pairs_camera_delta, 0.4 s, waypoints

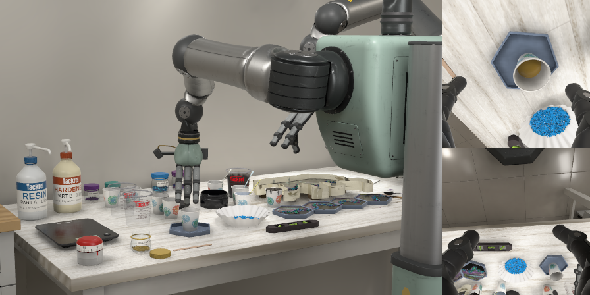R 224 -6 1741, -1 99 15, -85 8 -52, 84, tips 0 -52 145, 23 102 129, 0 50 147, -23 102 129. L -93 130 1972, -2 98 18, -2 -18 98, 115, tips 0 67 145, 23 -103 129, 0 -65 147, -23 -101 131. Camera 548, 1 -99 -16

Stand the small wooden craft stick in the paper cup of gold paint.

R: position x=-1 y=+0 z=-1 rotation rx=+0.1 ry=+0.0 rz=+0.0 grip=+1 thumb thumb_x=+0 thumb_y=+0 thumb_z=+0 index index_x=+0 index_y=+1 index_z=+0 middle middle_x=+0 middle_y=+0 middle_z=+0 ring ring_x=+0 ring_y=+1 ring_z=+0 | L: position x=-14 y=+9 z=-92 rotation rx=-0.6 ry=-15.5 rz=-3.7 grip=-27 thumb thumb_x=+0 thumb_y=-11 thumb_z=-1 index index_x=+0 index_y=+0 index_z=+0 middle middle_x=+0 middle_y=+17 middle_z=-1 ring ring_x=+0 ring_y=-2 ring_z=-2
